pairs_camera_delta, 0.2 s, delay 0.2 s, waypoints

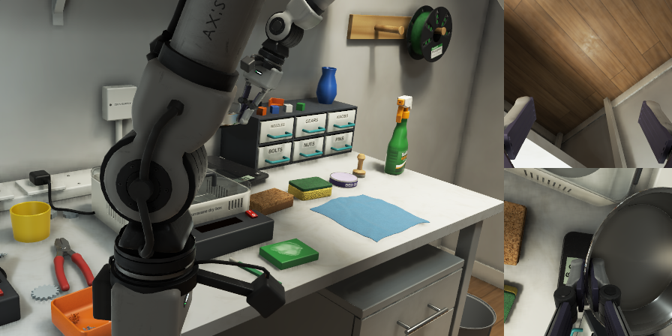R -24 -121 1270, -45 86 23, -80 -50 32, 5. L -87 208 479, -7 95 31, -8 30 -95, 96. Camera 477, 7 -95 -31

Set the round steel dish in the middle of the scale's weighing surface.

R: position x=-19 y=+50 z=+85 rotation rx=+0.1 ry=+8.7 rz=+3.6 grip=-5 | L: position x=+1 y=+0 z=+0 rotation rx=+0.1 ry=+0.0 rz=+0.0
